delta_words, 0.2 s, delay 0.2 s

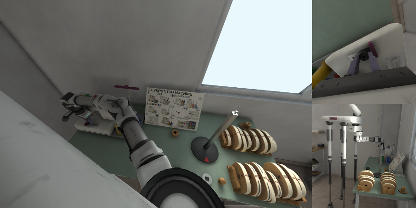R -476 622 432, 2 100 4, -92 0 40, 28. Base. Head 29 46. Camera 1480, 0 72 70, 100 0 0

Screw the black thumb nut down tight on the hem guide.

R right 0 tipaway 1 cw 29 tipleft 2 close 10
